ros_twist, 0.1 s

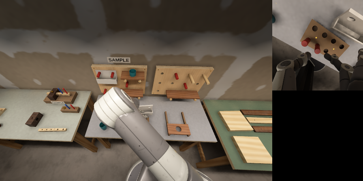R 343 399 155, 0 0 -100, 83 -56 0, 42, tips 0 -34 176, 30 125 157, 0 32 178, -30 125 157. Base. Head 28 50. Camera 8 193 1045, 57 30 -77, 47 -88 0

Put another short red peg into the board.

twist: {linear: {x: 0.001, y: -0.003, z: -0.012}, angular: {x: 0.00, y: 0.00, z: 0.00}}
gripper: {position: 0.043}
thumb: {thumb_x: 0.000, thumb_y: 0.000, thumb_z: 0.000}
index: {index_x: 0.000, index_y: 0.000, index_z: 0.000}
middle: {middle_x: 0.000, middle_y: 0.000, middle_z: 0.000}
ring: {ring_x: 0.000, ring_y: 0.000, ring_z: 0.000}
cmd_vel: {linear: {x: 0.000, y: 0.000}, angular: {z: 0.00}}
head: {pan: 0.00, tilt: 0.00}
